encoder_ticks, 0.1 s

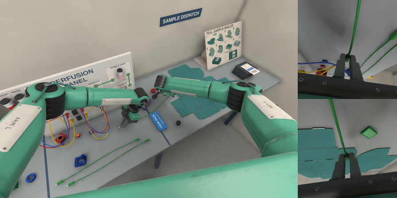R joints 62 27 -89 72 -145 84 -66, 708 -272 65, 31 -50 -81, 85 52 0, 10. L joints 73 5 -113 73 -97 97 4, 523 67 65, -21 53 -82, -94 -35 1, 10. Torso joints 774. Base. Camera 132 -14 759, 62 -10 -78, -17 -99 0
2752,2358,1036,2868,394,3002,1301,10,2881,2104,768,2874,939,3154,2088,10,774,0,0,2048

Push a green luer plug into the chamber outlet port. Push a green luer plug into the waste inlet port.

2760,2394,1040,2969,382,3022,1272,0,2918,2124,760,2961,925,3168,2065,0,775,0,0,2048
